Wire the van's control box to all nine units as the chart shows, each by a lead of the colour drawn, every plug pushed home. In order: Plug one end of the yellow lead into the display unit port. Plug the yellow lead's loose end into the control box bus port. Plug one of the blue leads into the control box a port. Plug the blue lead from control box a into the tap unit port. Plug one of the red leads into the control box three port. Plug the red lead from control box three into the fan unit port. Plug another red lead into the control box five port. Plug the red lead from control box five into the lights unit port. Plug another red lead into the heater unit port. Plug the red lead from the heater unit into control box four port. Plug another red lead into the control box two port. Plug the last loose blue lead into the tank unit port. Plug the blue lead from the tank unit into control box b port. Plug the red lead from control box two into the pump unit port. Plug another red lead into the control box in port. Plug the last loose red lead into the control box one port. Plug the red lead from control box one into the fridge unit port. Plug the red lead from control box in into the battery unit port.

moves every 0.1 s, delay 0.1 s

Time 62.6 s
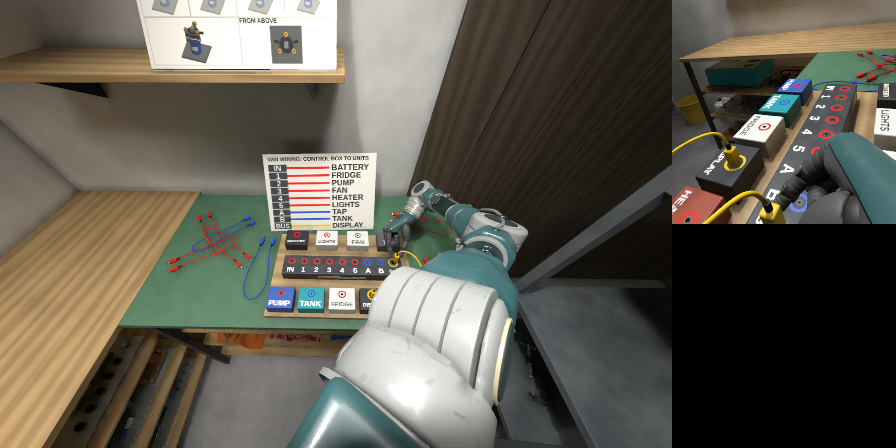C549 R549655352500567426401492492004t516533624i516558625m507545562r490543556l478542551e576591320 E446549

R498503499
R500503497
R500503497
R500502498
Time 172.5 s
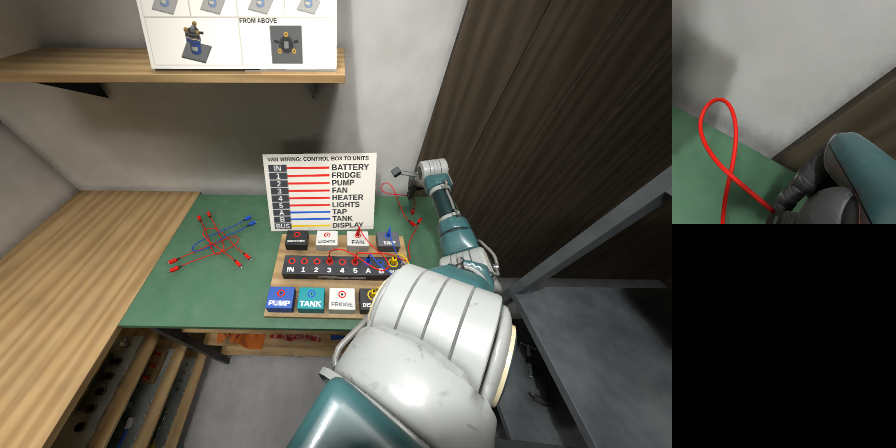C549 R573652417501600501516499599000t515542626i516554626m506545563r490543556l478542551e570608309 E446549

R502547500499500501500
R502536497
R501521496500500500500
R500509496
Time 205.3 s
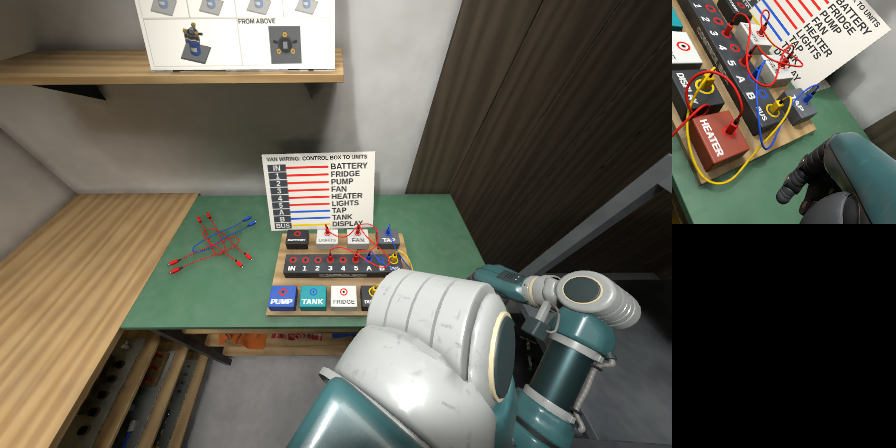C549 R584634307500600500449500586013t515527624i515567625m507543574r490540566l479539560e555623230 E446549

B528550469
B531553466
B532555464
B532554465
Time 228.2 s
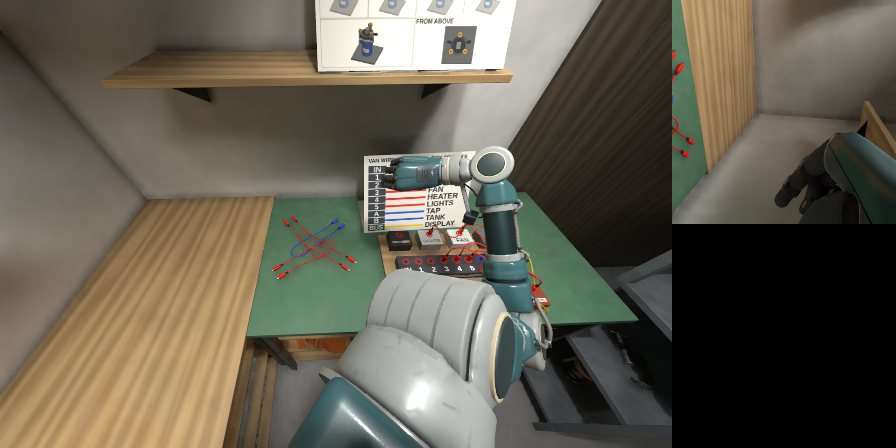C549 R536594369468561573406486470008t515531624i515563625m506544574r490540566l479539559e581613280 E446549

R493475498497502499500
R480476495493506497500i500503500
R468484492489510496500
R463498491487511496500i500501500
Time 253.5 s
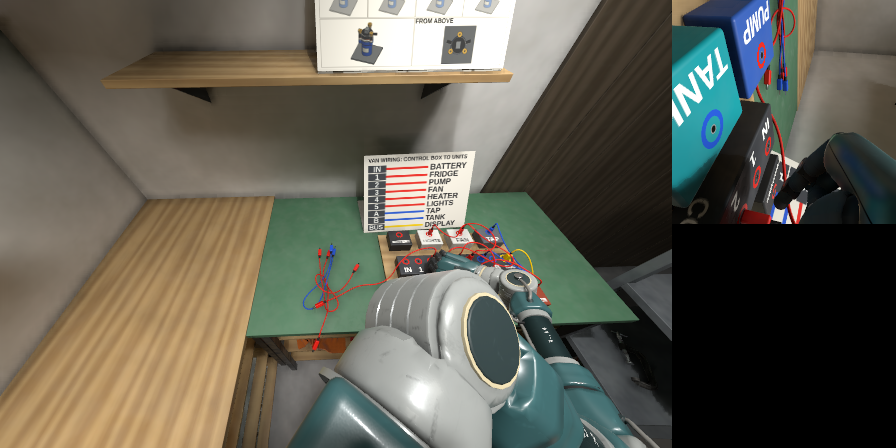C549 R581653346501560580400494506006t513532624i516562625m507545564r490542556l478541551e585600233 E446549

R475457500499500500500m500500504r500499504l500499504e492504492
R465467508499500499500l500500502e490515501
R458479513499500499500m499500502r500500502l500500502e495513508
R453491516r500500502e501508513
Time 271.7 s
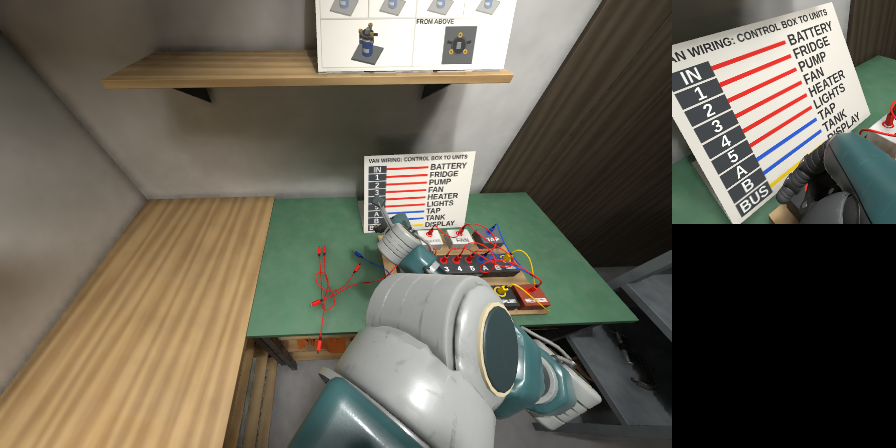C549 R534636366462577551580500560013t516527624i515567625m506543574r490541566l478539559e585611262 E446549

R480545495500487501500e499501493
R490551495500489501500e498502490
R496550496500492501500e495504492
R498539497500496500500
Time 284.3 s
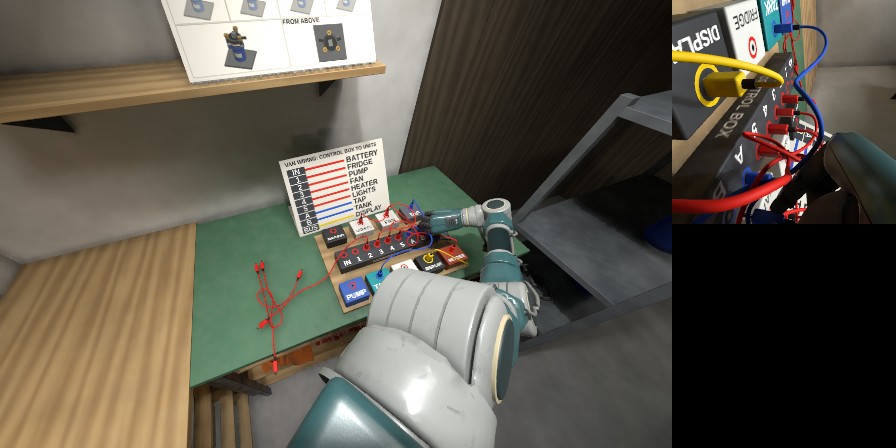C549 R578653382466568565408492461002t515534625i516555626m507546562r490543556l478542550e581610291 E446549

R500505500506500499500
R499505500
R499504499501500500500
R499504499
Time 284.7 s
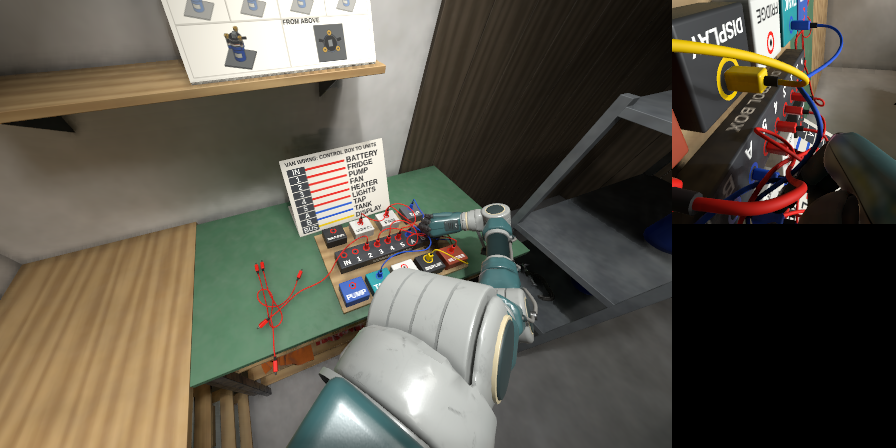C549 R578655383467563570408497460002t515534625i516555626m507546562r490543556l478542550e580612290 E446549

R499504499
hold
Rt502519494i503481492m500499501
Rt503521493i504478491
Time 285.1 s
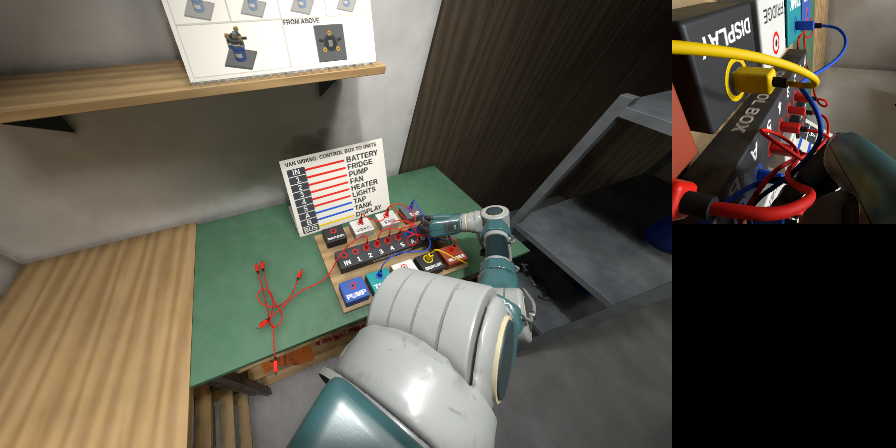C549 R578656383467563571408497460002t514534625i516555626m507546562r490543556l478542550e579612290 E446549

Rt504524491i505475489
Rt504528488i505472486
R498501499t504530487i506469484
hold
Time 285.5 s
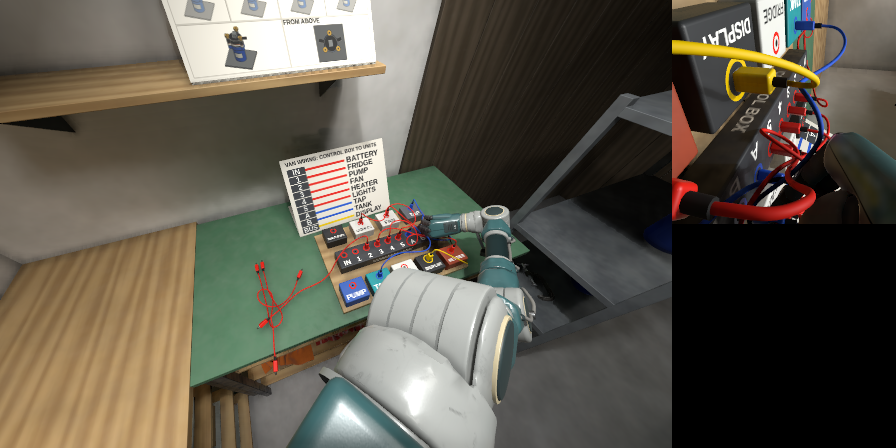C549 R578656383467563571408497460000t514535624i516555626m507545563r490543556l478542550e579612290 E446549

R499502499t505530487
R499503499
hold
hold
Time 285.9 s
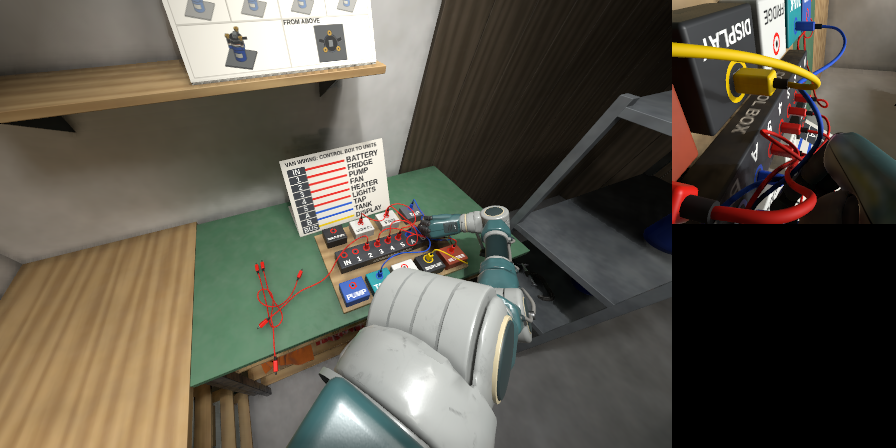C549 R578656382467563571408497460000t513535624i516555626m507545563r490543556l478542550e579612290 E446549

R499502500
R499500500
R499497500500500499500
R499496500500497499500
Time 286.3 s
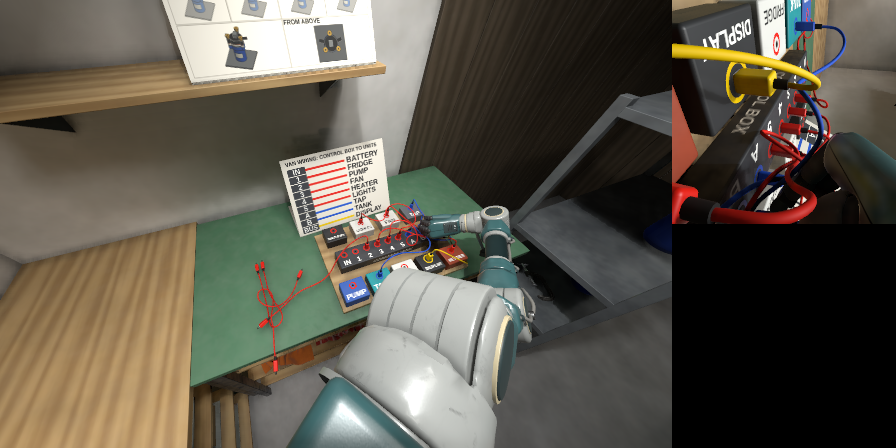C549 R578656382467563571408497460000t513535624i516555626m507545563r490543556l478542550e579612290 E446549

R499495499500494500500t505527489i505472487
R499496499500495500500t504519494i503480492m500501499
Rt504515495i503484494
hold
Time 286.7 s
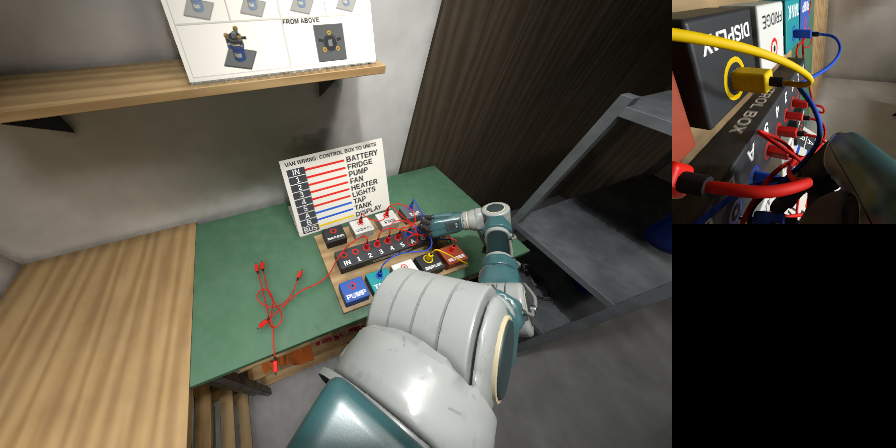C549 R578655382463563568411497455000t513535624i517555626m507545563r490543556l478542550e580610292 E446549

hold
Ri499483493
hold
R498499499
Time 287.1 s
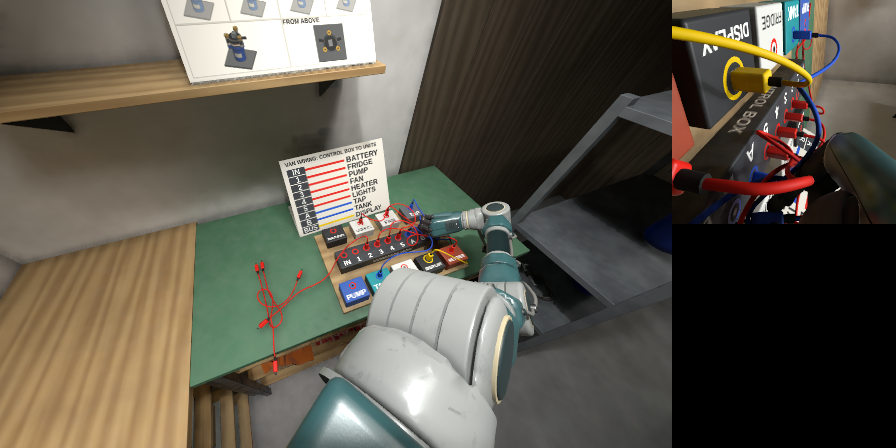C549 R578655382463563568411497454001t513534624i518555627m507546562r490543556l478542550e580610292 E446549

hold
hold
hold
R499500500498500502500
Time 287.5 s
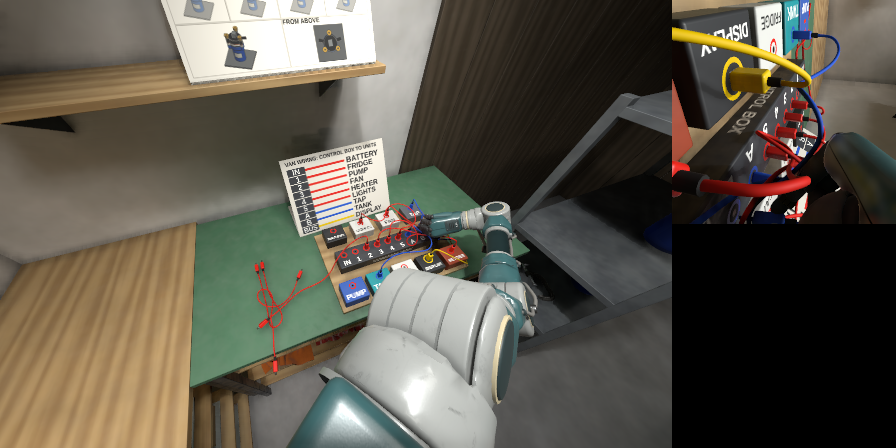C549 R578655382463563568411497454002t513534625i516555626m507546562r490543556l478542550e580610292 E446549

R499499500496500504500
R499500501495500505500
R500501501495500505500
R500501500497500503500
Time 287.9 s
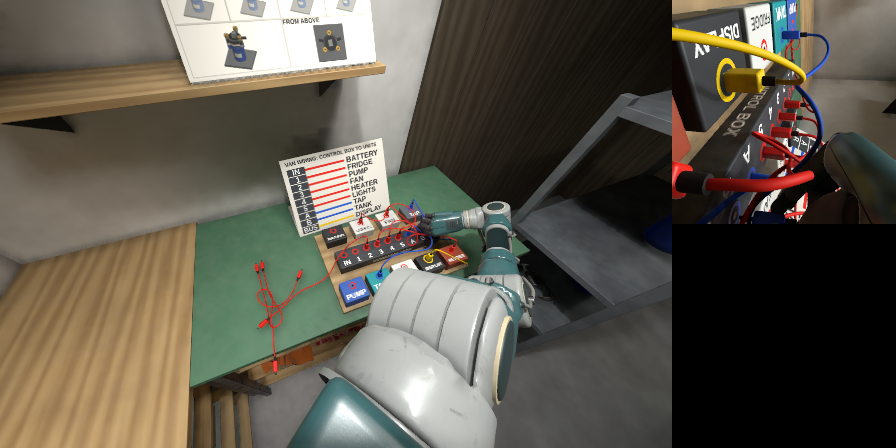C549 R578655382459565565411489455002t513534625i516555626m507546562r490543556l478542550e580608295 E446549

R499501499
R498503498
R498504499
hold
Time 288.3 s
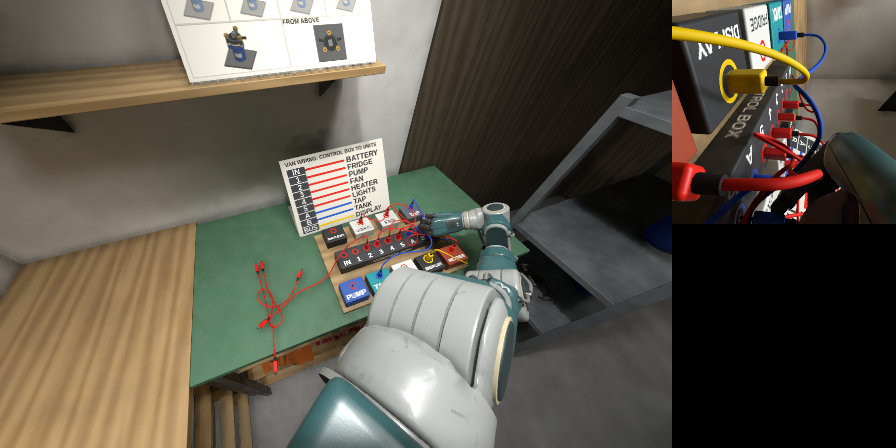C549 R578656382458565563412487455002t513534625i516555626m507546562r490543556l478542550e579608298 E446549

R499501499
Rt503518494i503482493m500499501
Rt504521494i504479492
R499500499499500501500t505524491i505475489
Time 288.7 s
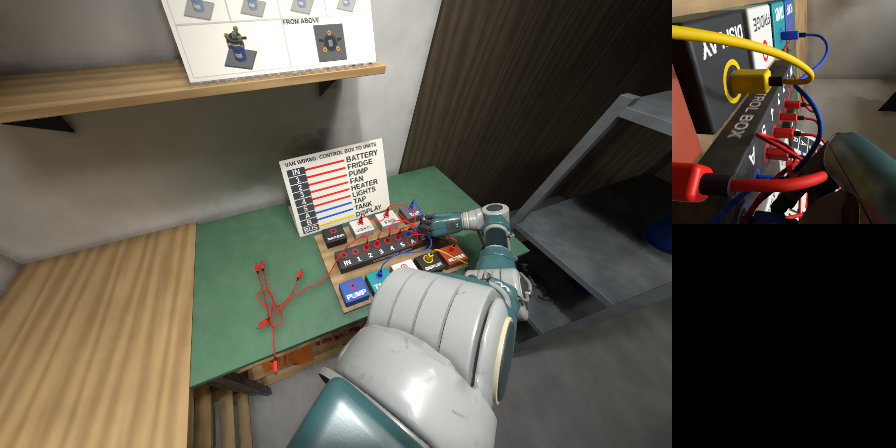C549 R578657382458565564412487455001t513534624i516555626m507545563r490543556l478542550e579608298 E446549

R500500500499500504500t505526490i505473488
R501501500499500506500t506528489i506471486
R500501500500500505500t506529488i506470485
R499502499
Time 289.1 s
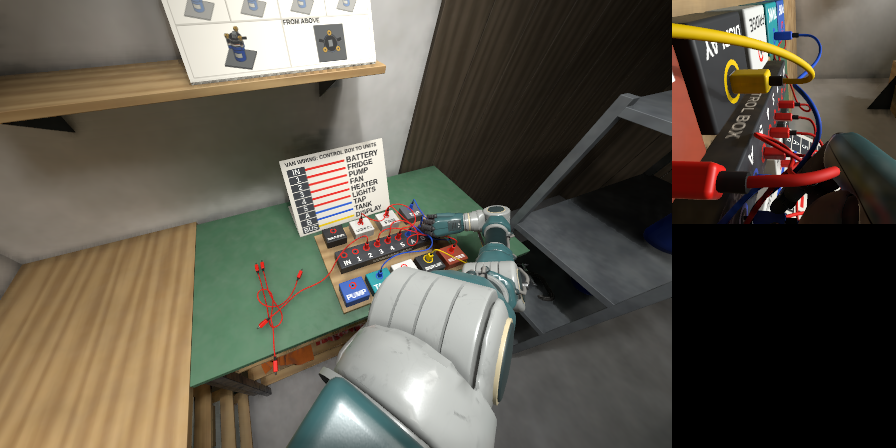C549 R579657383454563563413481455000t512535625i516555626m507545563r490543556l478542550e579606302 E446549

R498502499i506471486
R498503499
R498503500
R498503500
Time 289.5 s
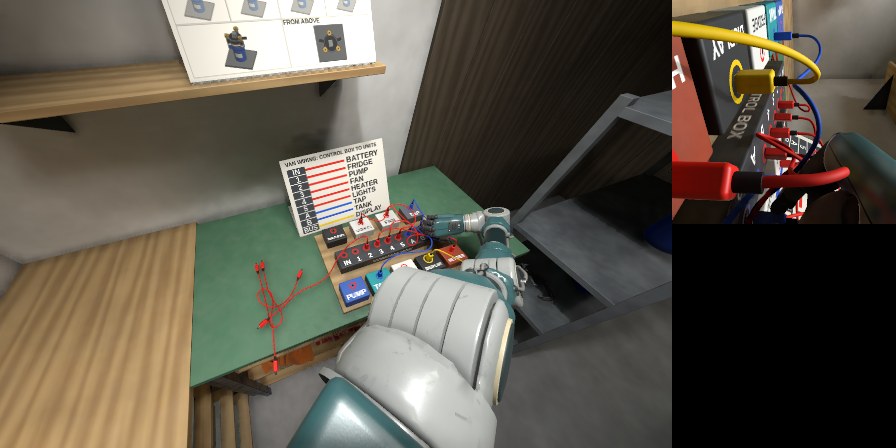C549 R579658383453562563413480455000t512535625i516555626m507545563r490543556l478542550e579605303 E446549

R498503499
R498503499
R498504499
R498505499
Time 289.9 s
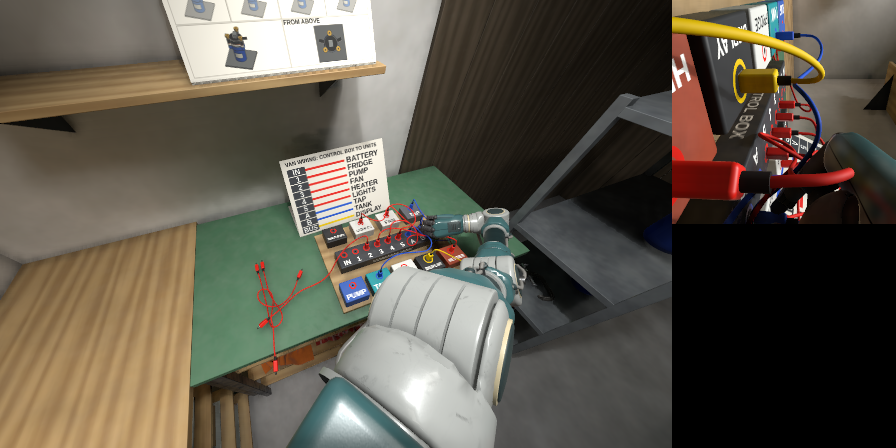C549 R579659383453562563413480455000t511535624i516555626m507545563r490543556l478542550e578605304 E446549

R499505499
R499505500
R498506500
R498507499
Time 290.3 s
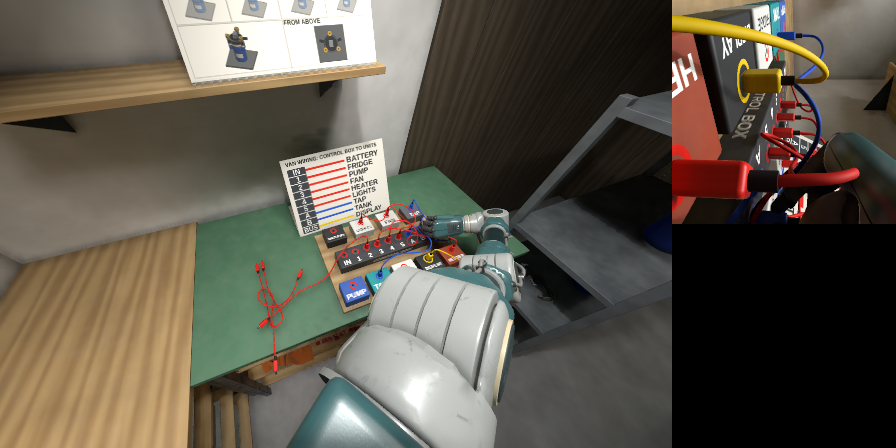C549 R579659383453562563413480455000t511536624i516555627m507545563r490543556l478542550e578604306 E446549

R498507499t507527489
R498507500
R498507500
R498507499
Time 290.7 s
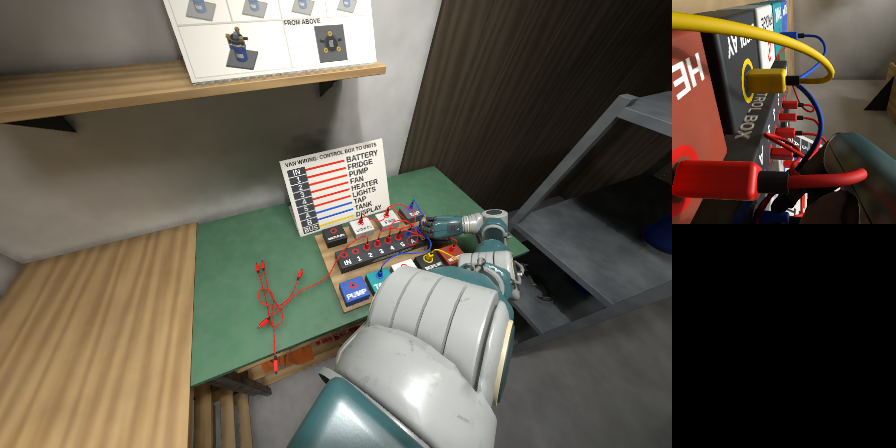C549 R579660383453562563413480455000t509537624i516556627m507545563r490543556l478542550e578604307 E446549

R498507499
hold
hold
Rt510528488i507467484
R498507499t510530487i507465482
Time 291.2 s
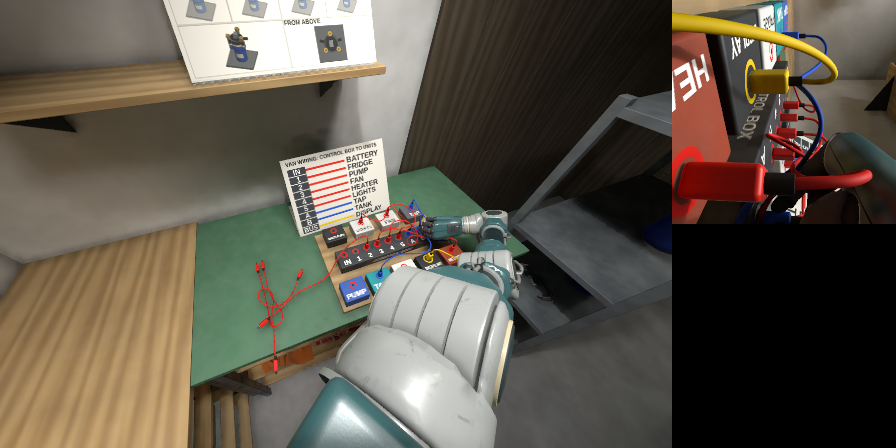C549 R579660383453562563413480455000t508537623i516556627m507545563r490543556l478542550e578604308 E446549

hold
R498507499t510530487
R498508499
hold
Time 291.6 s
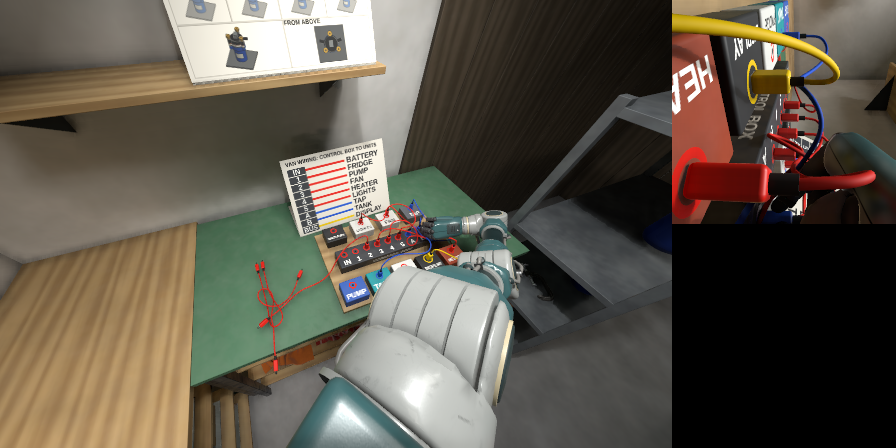C549 R579661383453562563413480455000t507538623i516557627m507545563r490543556l478542550e578604308 E446549

hold
R497507499
hold
hold
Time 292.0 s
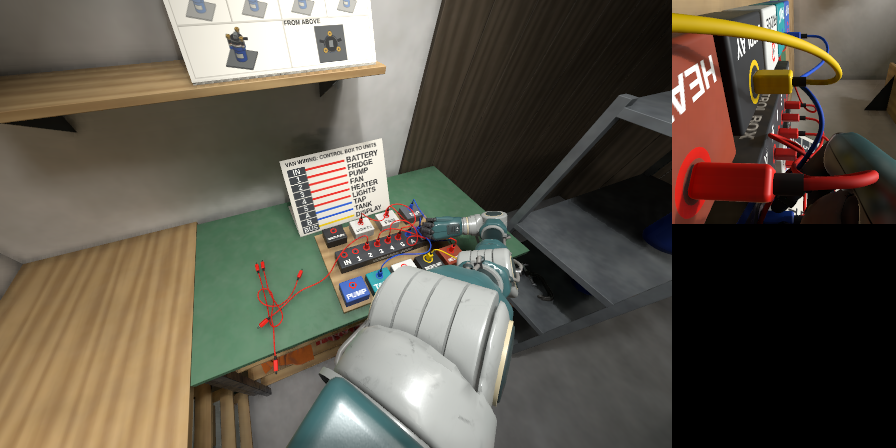C549 R579661383453562563413480455000t506539623i516557627m507545563r490543556l478542550e578603308 E446549

R498506499t513532485i508461479
Rt513533484i508460478
R499506499
R499507499
Re494501506
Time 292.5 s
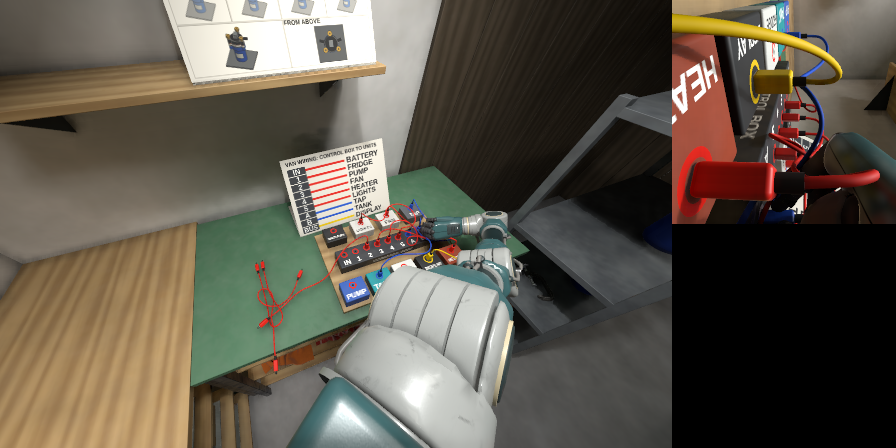C549 R580661383453562563413480455000t506540622i516558627m507545563r490543556l478542550e578603309 E446549

R498508499
R497508499499501499500
R497508499
hold
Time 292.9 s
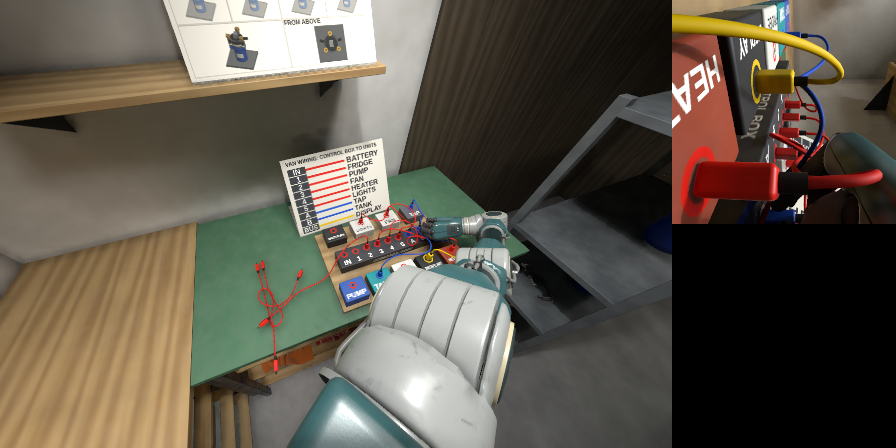C549 R580661383453561563413480455000t505540622i516558627m507545563r490543556l478542550e576604310 E446549

hold
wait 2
R498504499t513527488i507464481m500500501r500500501l500500501
R498501498t511511496i503482492m500499505r500498504l501499503
R498501499t510494501i500504499m500499509r500498508l500499505
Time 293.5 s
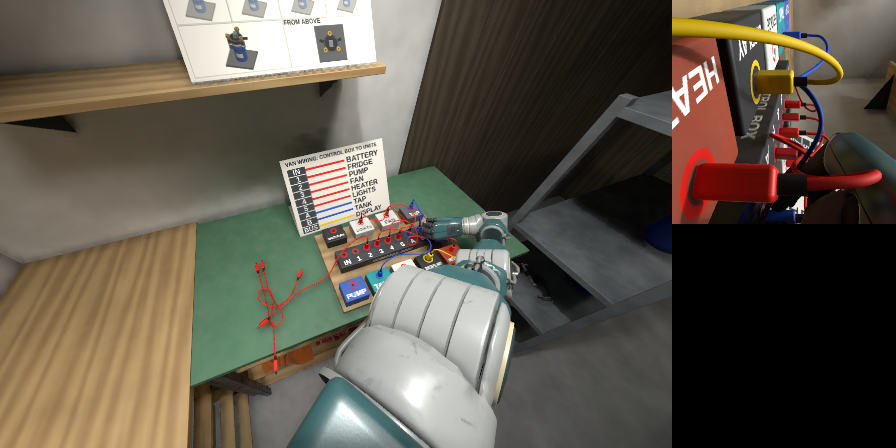C549 R580661383453562563413479456000t505540622i516557627m507545564r490543556l478542551e576604309 E446549

R498501499500500498500t509490502i499508499m500499509r500498508l501498505e496502501
R496495500501501495500t509489502i499508498l500499503e496511490
R494487500502502492500i499506498r500499503l500500502e499517479
R494484499502503491500i499505499m500500501l500500502
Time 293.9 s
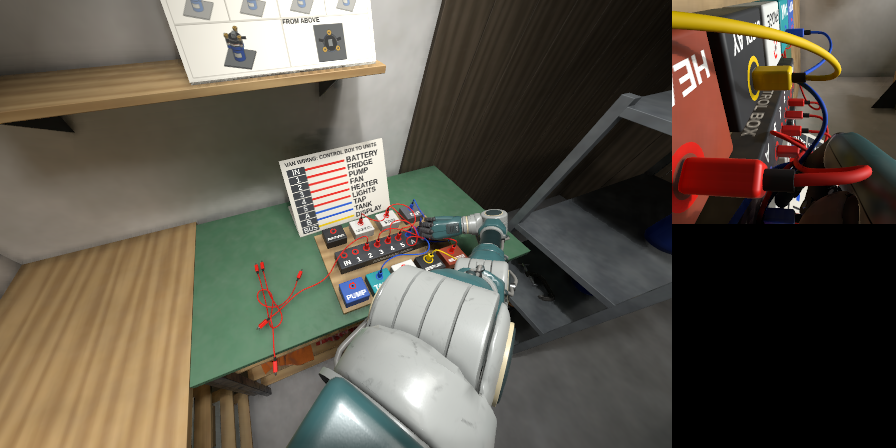C549 R579660383457564564411484456009t516529624i515564625m507543573r490540565l478540556e575608304 E446549

R495485500502503492500t499500500r500500501
R496491501
R498496501501500498500i500500501l500500501
hold
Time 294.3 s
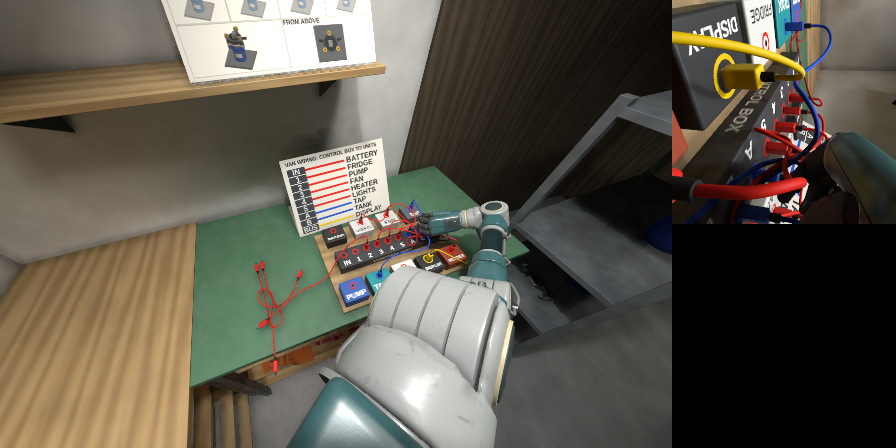C549 R578655383465566566409493459013t515528624i515567624m507543574r490540566l478540558e575613296 E446549

R499500499500500500500i500499501
R498500498i500498500l501499501
hold
Rt500503500i500497500
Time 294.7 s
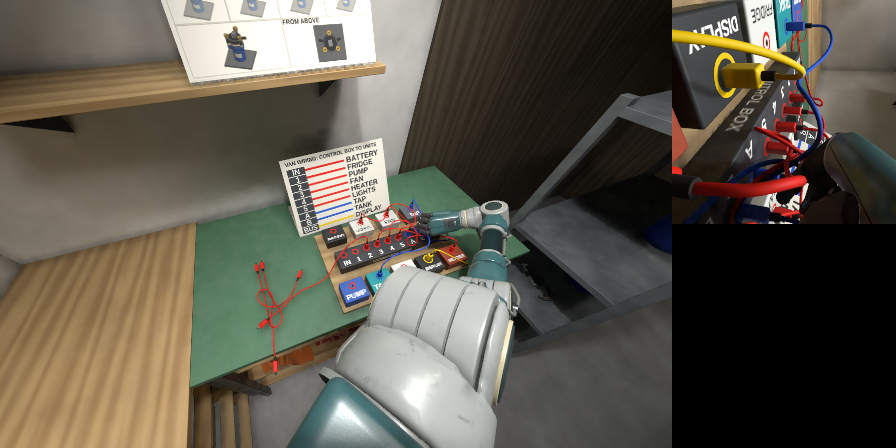C549 R578656383465566566409494459012t515528624i515566625m507543574r490540566l479539559e575613296 E446549

R499498499t500505500i501495500
hold
Rt500505500i501495500
Rt500504500i500495500
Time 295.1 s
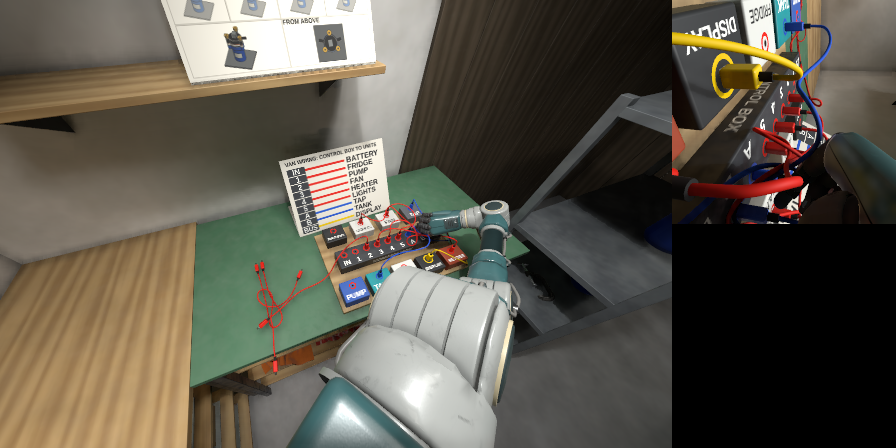C549 R578655383465566566409494459005t515533624i516561625m507543574r490540566l479539560e575613295 E446549

Rt500504500i500495500
Rt499505500i500495500
Rt500505500i501495500
Rt500500499
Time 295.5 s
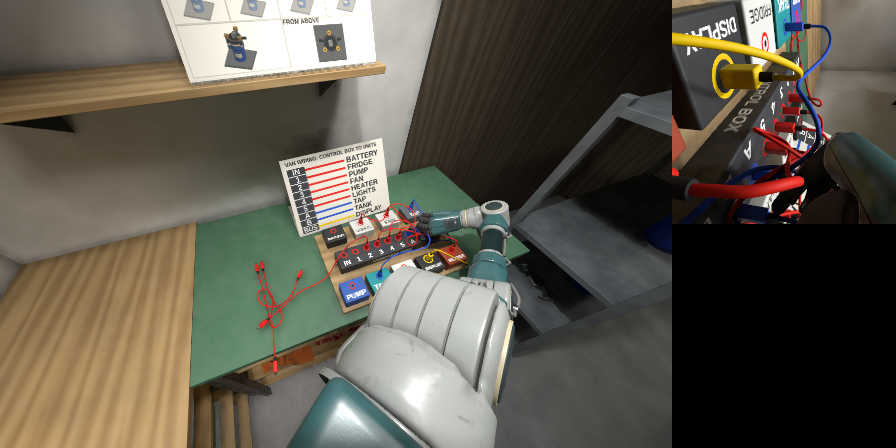C549 R578655383465566566409494459000t515537625i516556626m507543574r490540566l479539560e575613295 E446549

Rt501511496i502489496m500500499r500500499l500500499
Rt502521492i503479491m500500497r500500497l500500497
Rt503529489i505473487
Rt502521493i502481492m500500497r500500497l501500497
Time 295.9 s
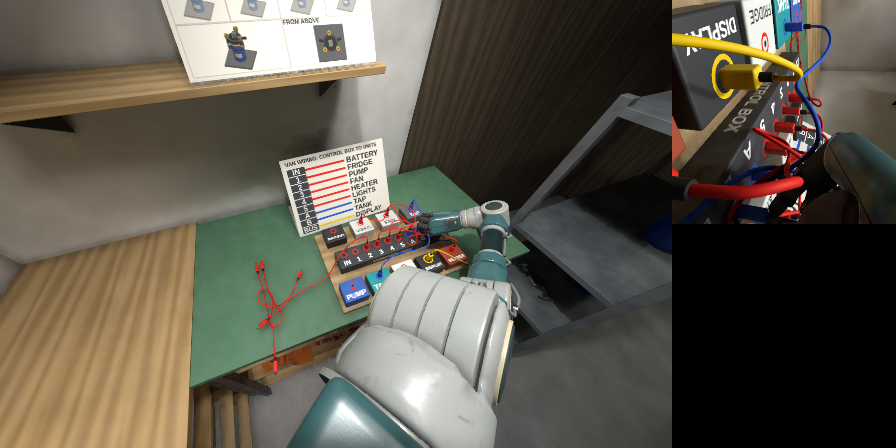C549 R578655383465566566409494459000t515539624i519553626m507544572r490540564l479539558e575613295 E446549

R498499500t501517494i500486494m500500497r500500497l501501498
Rt501508497i501492497m500500497l501501498
Rt500505498i500495498m500500497r500501498l500501498
R497500502m500500499l500500499
R497501502m500500501r500501500l500500501
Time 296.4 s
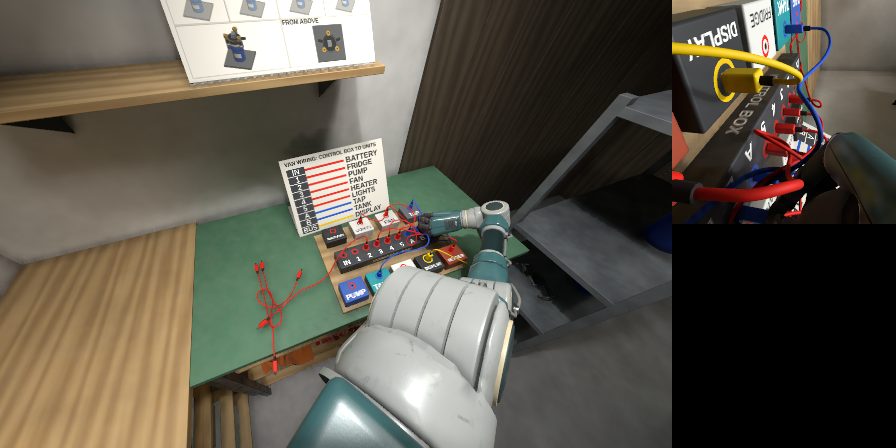C549 R578655383465567566409494459000t515541624i517551625m507544568r490540561l479540555e575613295 E446549

R497502502t501507498
R497503502r500500501
R497504502
R497505502m500500501l500500501
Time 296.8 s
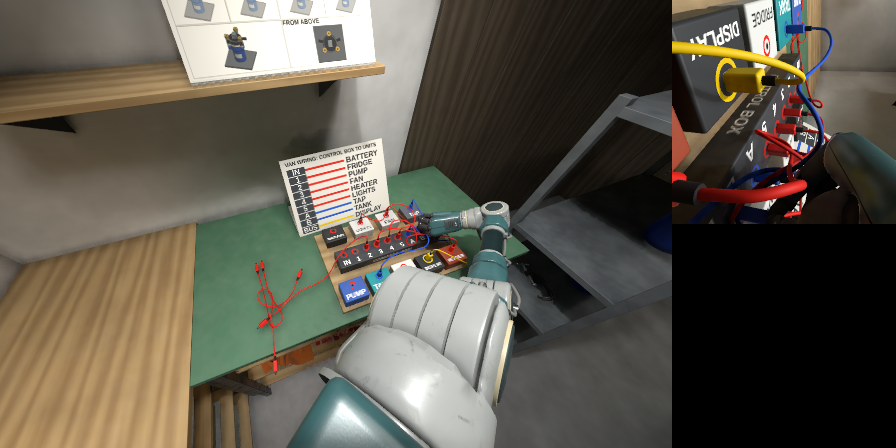C549 R578656383465566566409494459000t515541624i517550625m507544569r490541561l479540555e575613296 E446549

R497506502
R496507502
hold
hold
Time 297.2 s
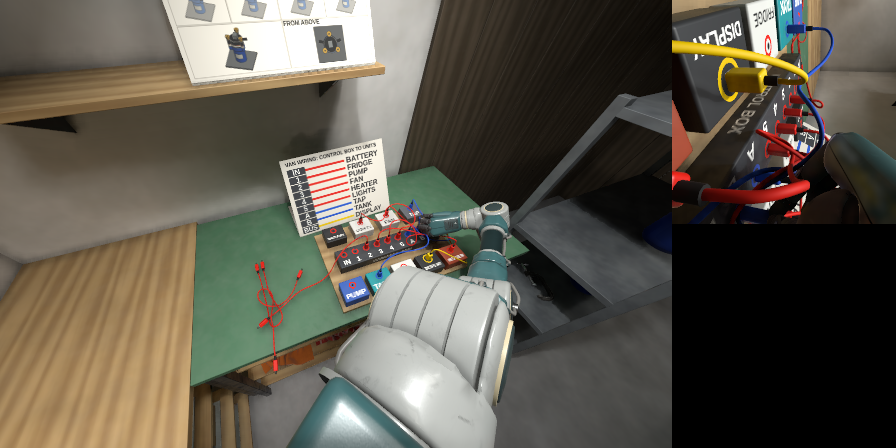C549 R578656384465566567409494458000t514541624i517550625m507544570r490541562l479540556e575613297 E446549

R497507501
hold
R497507500
hold
R497508500
hold
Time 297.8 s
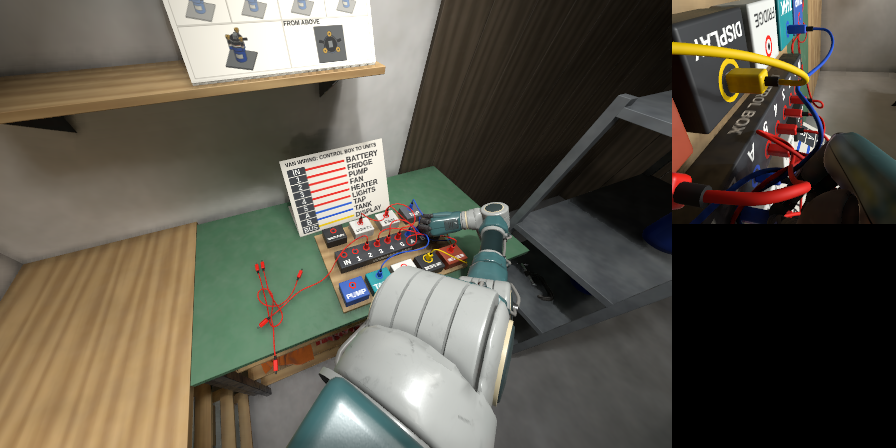C549 R578656384465566567409494458000t514541624i517551625m507544570r490541562l479540556e575613297 E446549

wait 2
R497508500
R497508499
hold
R498508499
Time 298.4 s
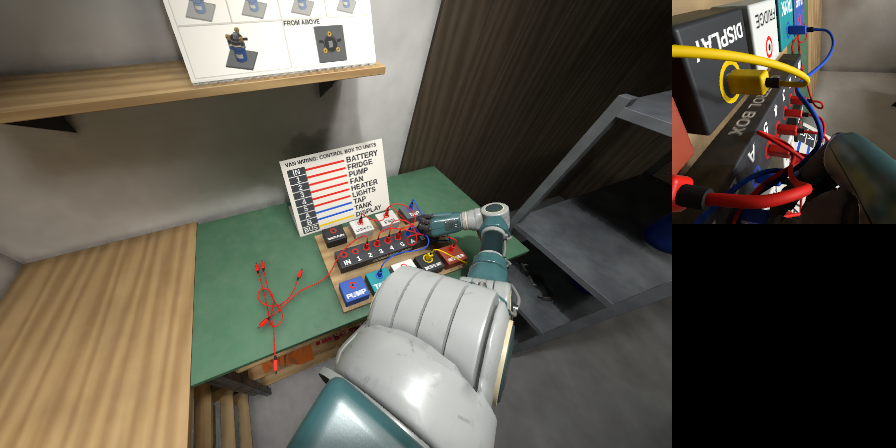C549 R579656383465565567409494458000t513541624i517551625m507544570r490541562l479540556e575613297 E446549

hold
hold
R497504499
R497500499498500499500t502502499i500499499m500500501r500500501l500499501
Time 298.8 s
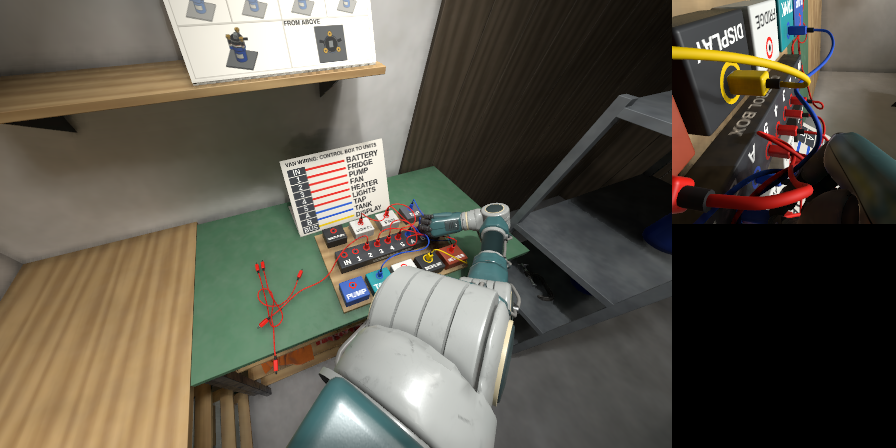C549 R579656383465565567409494459000t513541624i517551625m507544570r490541562l479540556e575613296 E446549

R496498503494500497500t502493500i499508500m500500503r500500502l500500502
R495497506490500495500t501488500i498513500m499500504l500500502
R495497505489500494500t501487501i498515501r500500502
R497498503489499494500t500488501r500500502l500500501
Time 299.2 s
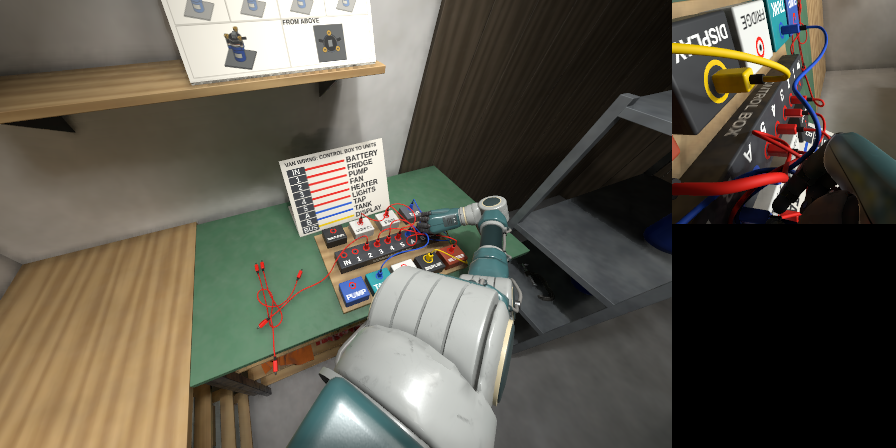C549 R578655383468574560409494459003t515534624i516560625m506544573r490541563l478540558e576612297 E446549

R498500501489499495500t500496501
R498502500490500495500r500500502
R498505499t500502500l501499501
R498507499
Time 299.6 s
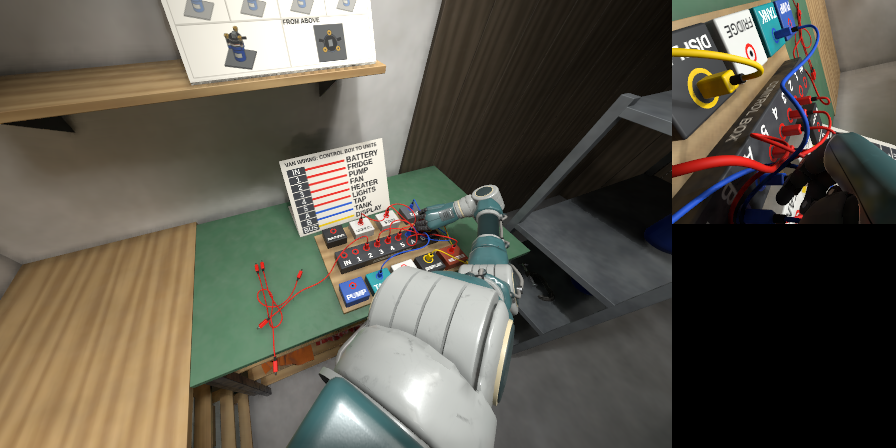C549 R578656384474584548409495459013t515527625i515565625m506544574r490541566l478540559e577608301 E446549

hold
R499501499500500500500
Ri500501501
R498500500
Rt500503500i500498500
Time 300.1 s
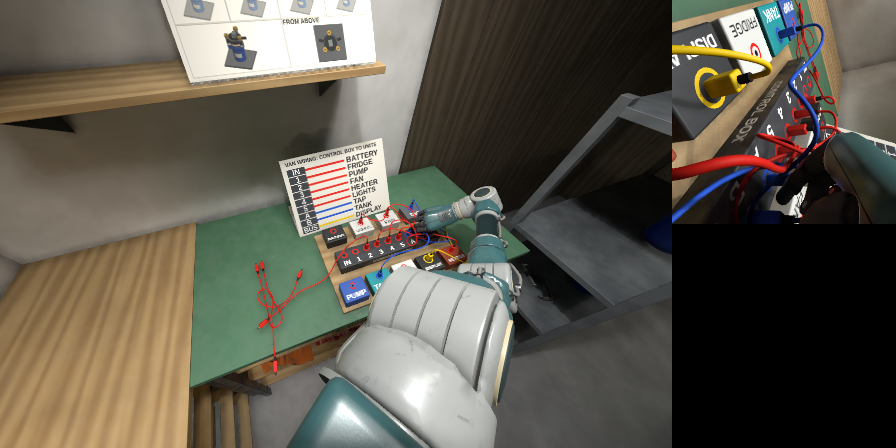C549 R578658383474584547409494459012t515528625i515566625m506544574r490541566l479539560e577608302 E446549

Rt500505500i500493500
R500499500t500505500i500493500
Rt500505500i501493500
Rt500505500i501492500
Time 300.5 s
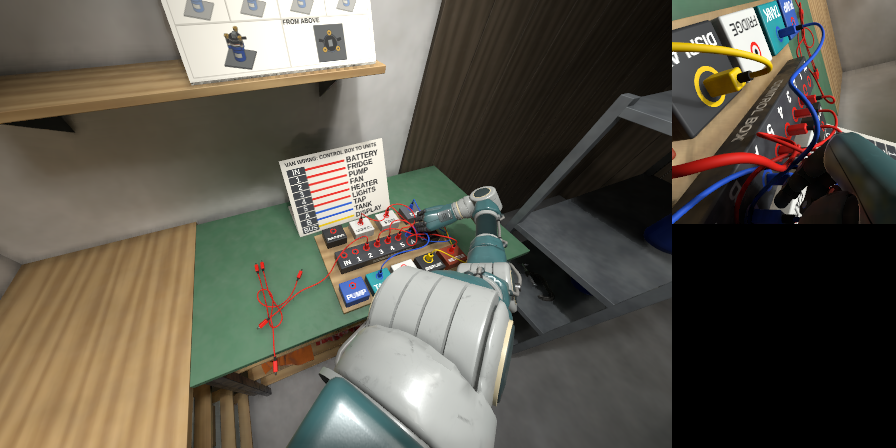C549 R578658384474584547409494459005t515532625i515561626m506544574r490541566l479539560e577608302 E446549

Rt500503500
Rt501511497i502487496m500500499r500500499l500500499
Rt502523492i504476490m501500497r500500497l500500497
Rt503530488i506470486
